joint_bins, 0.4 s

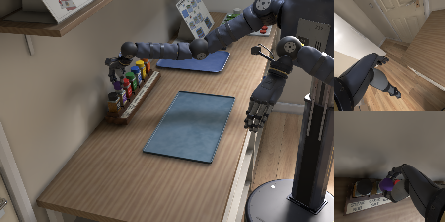R joints 43 40 11 48 -11 -81 59, 516 -722 1021, 0 0 -100, -5 -100 0, 37, tips 15 22 124, 24 74 125, 6 73 125, -11 43 55, -22 42 51. L joints 76 29 -63 107 48 -98 64, 565 84 1205, 0 0 -100, -100 0 0, 96, tips 15 12 123, 21 -106 124, 4 -106 125, -13 -107 122, -28 -104 102. Torso joints 847. Base. Camera 1422 618 1882, -56 -63 -54, -71 70 -7

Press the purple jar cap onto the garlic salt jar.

127 125 127 117 126 140 133 57 128 128 128 128 128 128 128 128 128 128 128 128 128 128 128 128 128 128 128 128 128 128 255 128 128 128 128 128 128 128 128 128 128 128 128 128 128 128 128 128 128 128
